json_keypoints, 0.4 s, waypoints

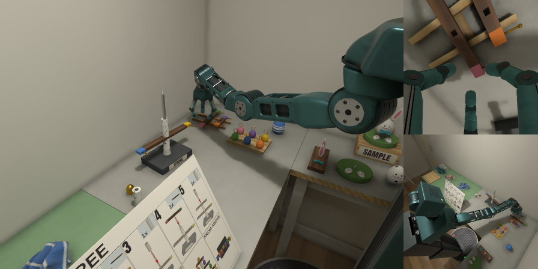R 703 -213 73, 6 -6 -100, -63 77 -8, 50, tips 0 -34 153, 29 17 152, -29 17 153. Base. Camera 32 612 617, 54 -66 -53, -77 -64 1
{"arm": {"points": [695.5, -205.7, 192.2, 725.0, -240.1, 75.6, 680.8, -185.6, 69.7], "thumb": [0.0, -33.5, 152.7], "index": [29.2, 16.8, 152.5], "middle": [-28.8, 16.6, 153.0]}, "base": [0.0, 0.0, 0.000]}

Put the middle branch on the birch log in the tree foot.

{"arm": {"points": [698.3, -207.5, 145.3, 727.8, -242.0, 28.7, 683.4, -187.2, 22.7], "thumb": [0.0, -32.9, 152.6], "index": [28.9, 17.0, 152.5], "middle": [-28.9, 16.5, 152.9]}, "base": [-0.2, 0.0, 0.000]}
